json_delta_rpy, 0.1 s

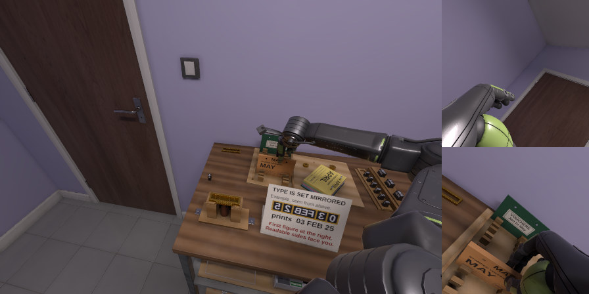R 430 -553 112, -1 -1 -100, 65 -76 0, 9, tips 15 34 124, 23 58 126, 6 59 125, -10 40 66, -22 39 59. L 342 377 493, 75 -65 12, -57 -73 -38, 96, tips 15 12 123, 21 -106 124, 4 -106 125, -13 -107 122, -28 -104 102. Base. Head -33 36. Camera 94 -48 573, 68 -44 -59, -54 -84 0

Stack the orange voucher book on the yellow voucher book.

{"right": {"grip": 0.01, "thumb": {"thumb_x": 0.0, "thumb_y": 1.5, "thumb_z": 0.0}, "index": {"index_x": 0.0, "index_y": -2.3, "index_z": 0.0}, "middle": {"middle_x": 0.0, "middle_y": -1.9, "middle_z": 0.0}}}
